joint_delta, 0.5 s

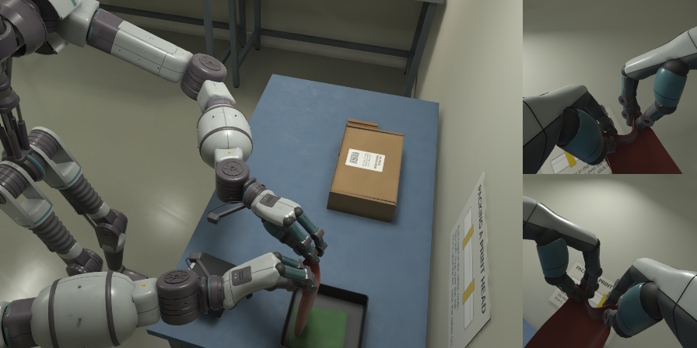R joints 66 55 -63 89 -52 -7 122, 893 -274 1110, 73 32 -60, 55 24 80, 0, tips 23 57 150, 30 75 156, 5 70 156. L joints 74 14 -74 82 -24 -40 85, 893 -200 1112, 73 -32 -60, -56 23 -80, 0, tips 23 -55 150, 30 -74 156, 6 -70 155. Torso joints 545. Base. Camera 950 -733 1939, -20 65 -74, 96 29 0

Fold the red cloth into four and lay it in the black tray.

R449460567457452538502500t502510496i500494498m501499499 L489486496455468527526500t502489496i500506499m500501500 B500500500
